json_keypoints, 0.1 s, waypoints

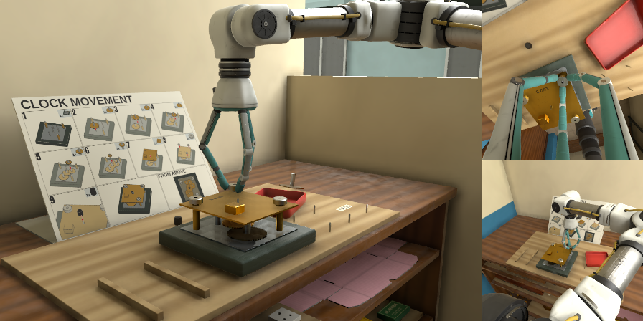R 609 -54 103, 0 0 -100, -80 -60 0, 20, tips 0 -17 199, 14 8 199, -14 9 199. Base. Camera 31 577 320, 65 -73 -20, -75 -67 0
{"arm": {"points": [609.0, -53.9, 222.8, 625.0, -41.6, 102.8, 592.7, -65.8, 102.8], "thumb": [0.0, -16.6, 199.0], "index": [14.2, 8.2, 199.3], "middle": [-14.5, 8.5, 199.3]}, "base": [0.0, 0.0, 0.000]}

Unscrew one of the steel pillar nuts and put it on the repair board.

{"arm": {"points": [608.8, -54.5, 222.1, 626.1, -42.0, 102.1, 590.9, -66.4, 102.1], "thumb": [0.0, -18.6, 199.0], "index": [15.3, 9.3, 199.3], "middle": [-15.8, 9.5, 199.3]}, "base": [0.0, 0.5, 0.000]}
